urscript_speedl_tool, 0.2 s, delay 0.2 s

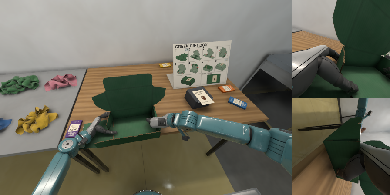R 48 558 347, -10 76 65, -99 -1 -14, 7, tips 11 33 122, 24 54 123, 4 57 121. L -179 563 333, 87 42 27, 22 17 -96, 94, tips 22 9 123, 21 -94 127, 5 -106 125. Base. Head -8 47. Camera 1359, 0 73 68, 100 0 0

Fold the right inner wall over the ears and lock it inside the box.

speedl(in_tool([-0.020, -0.004, -0.027, -0.01, 0.05, -0.03]), a=5) # right
rq_move(167) # right
set_thumb([0.008, -0.058, 0.007]) # right
set_index([-0.004, 0.078, 0.007]) # right
set_middle([0.000, 0.062, 0.012]) # right
speedl(in_tool([0.000, 0.000, 0.000, 0.00, 0.00, 0.00]), a=5) # left
rq_move(46) # left
set_thumb([0.000, 0.000, 0.000]) # left
set_index([-0.005, -0.004, 0.002]) # left
set_middle([0.000, 0.000, 0.000]) # left
set_base([0.000, 0.000, 0.00])
set_head([0.00, 0.00])
